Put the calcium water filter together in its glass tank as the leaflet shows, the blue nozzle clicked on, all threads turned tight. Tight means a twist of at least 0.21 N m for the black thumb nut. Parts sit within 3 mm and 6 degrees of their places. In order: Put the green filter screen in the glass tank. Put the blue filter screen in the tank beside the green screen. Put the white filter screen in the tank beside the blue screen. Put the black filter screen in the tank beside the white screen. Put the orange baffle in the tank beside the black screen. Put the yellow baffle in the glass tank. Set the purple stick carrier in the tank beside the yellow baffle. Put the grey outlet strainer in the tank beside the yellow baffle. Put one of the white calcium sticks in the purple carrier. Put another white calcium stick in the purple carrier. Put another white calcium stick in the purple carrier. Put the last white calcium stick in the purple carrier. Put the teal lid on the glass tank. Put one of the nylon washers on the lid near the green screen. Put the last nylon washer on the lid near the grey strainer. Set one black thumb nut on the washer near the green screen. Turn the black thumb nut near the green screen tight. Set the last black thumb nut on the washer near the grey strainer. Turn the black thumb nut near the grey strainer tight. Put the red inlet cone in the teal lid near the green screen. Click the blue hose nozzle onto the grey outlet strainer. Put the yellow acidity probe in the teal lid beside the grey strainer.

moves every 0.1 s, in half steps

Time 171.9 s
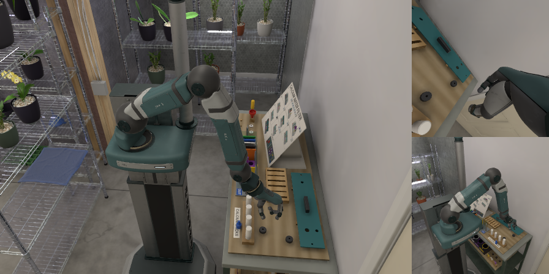C540 R555760447501597478600497493021t515522624i515572625m506543574e496627463

B573500500
B571500500
B568500500
B565500500
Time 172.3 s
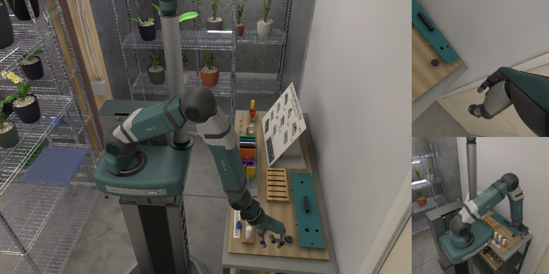C540 R552761413501598478600497493021t515522624i515572625m506543574e493627433

B562500500
B559500500
B554500500
B550500500
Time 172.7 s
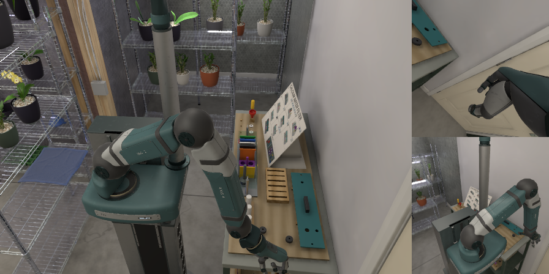C540 R550761388501598478600497493021t515522624i515572625m506543574e491627409

B545500500
B540500500
B535500500
B530500500
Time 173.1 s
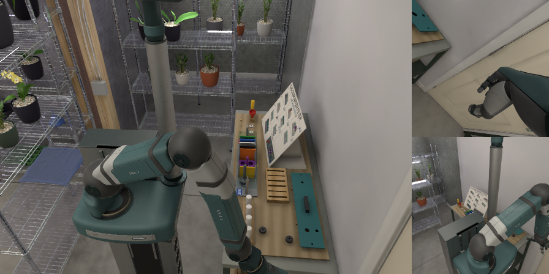C540 R548761371501598478600497493021t515522624i515572625m506543574e489627392

B524500500
B519500500
B513500500
B507500500
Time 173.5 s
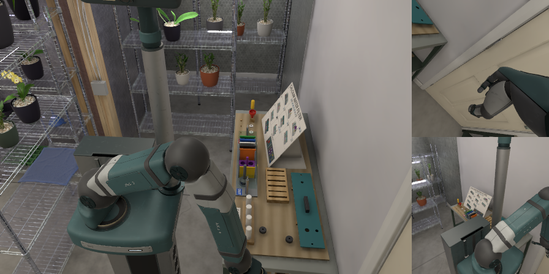C540 R547760363501597478600497493021t515522624i515572625m506543574e488627383

B502500502
B500500509
B499500519
B500500530
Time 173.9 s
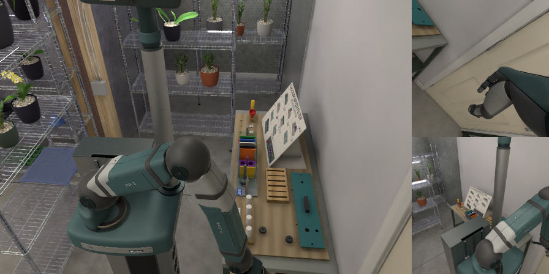C540 R549760365502597478600497496021t515522624i515572625m506543574e489627384

B500500539
R500500502 B500500548
B500500557
B500500564
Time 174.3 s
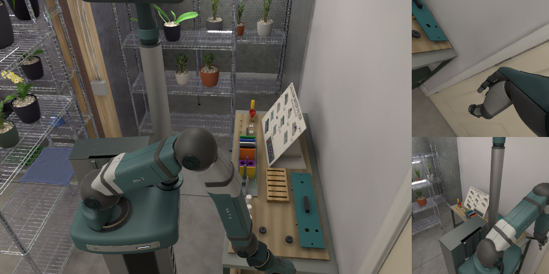C540 R555761383505598478600497509021t515522624i515572625m506543574e494627393

R500498502 B500500570
B500500575
B500500579
B500500583
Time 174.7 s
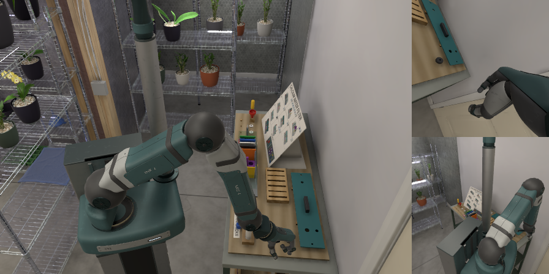C540 R560760408509598480596497527021t515522624i515572625m506543574e498627409

B500500584
B500500584
R500500500500500500500 B500500583
B500500582
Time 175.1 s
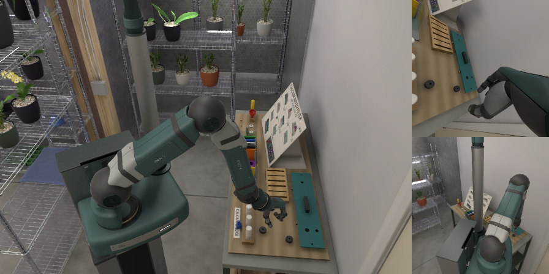C540 R559760445514598483585497552021t515522624i515572625m506543574e499627427

B500500578
B500500573
B500500567
B500500561
